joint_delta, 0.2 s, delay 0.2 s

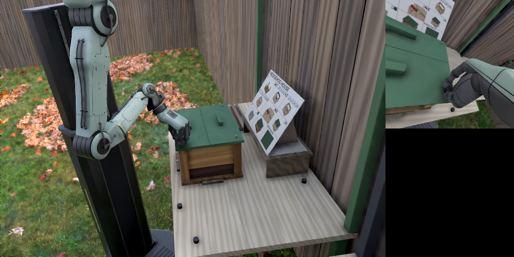R joints -103 -27 131 -37 -100 80, 149 236 213, 0 0 -100, 96 26 0, 3, tips 18 43 147, 33 70 151, 3 60 146, -13 52 67. Torso joints 825. Base. Camera 944 -545 897, -59 64 -49, 77 63 -9

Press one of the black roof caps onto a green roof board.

R510502501501502490497t506536483i494478491m503490494r500500500 B500500500
